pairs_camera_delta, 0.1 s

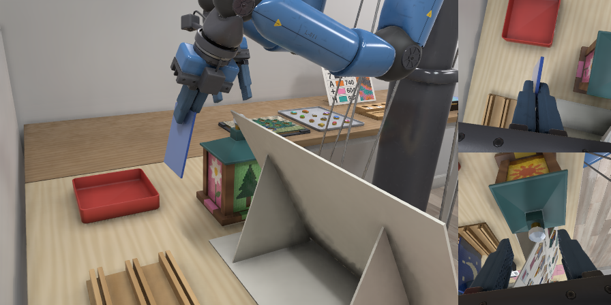R 7 -125 841, 17 98 -5, 89 -14 43, 60. L -79 -67 686, -41 72 56, 85 9 52, 7. Base. Camera 442, 3 -93 -36

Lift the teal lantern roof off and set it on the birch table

R: position x=+0 y=+0 z=+0 | L: position x=+6 y=-39 z=+29 rotation rx=-2.2 ry=-1.8 rz=+3.2 grip=-7 | base forward=+0 left=+0 turn_left=+0.0
